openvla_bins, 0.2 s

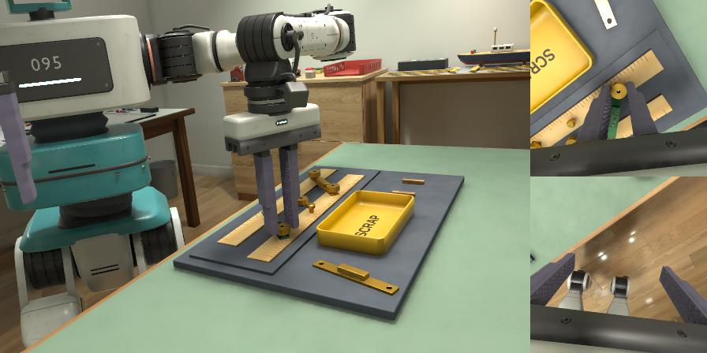R -331 28 476, 10 95 30, -95 18 -25, 128. L 24 67 654, 9 95 30, -86 23 -45, 24. Base. Camera 307, -10 -95 -30

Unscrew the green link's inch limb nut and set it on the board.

128 128 128 128 128 128 255 128 128 128 120 43 102 0 128 128 128
